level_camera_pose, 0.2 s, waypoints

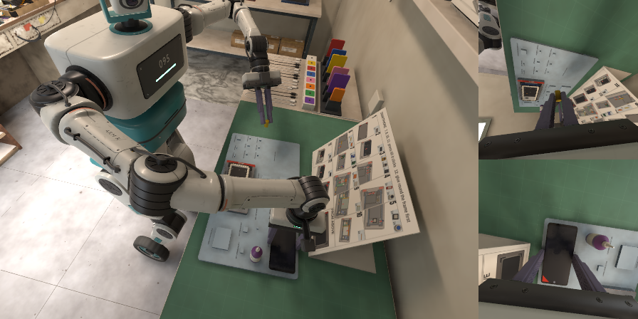R 173 676 264, -1 100 0, -98 0 17, 72. L 133 562 659, 18 71 -68, 97 0 25, 16. Base. Camera 1505, 5 77 64, 100 -6 0
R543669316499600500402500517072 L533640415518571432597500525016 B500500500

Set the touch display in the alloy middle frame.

R543660316500600500401500517068 L533640414518571432597500525010
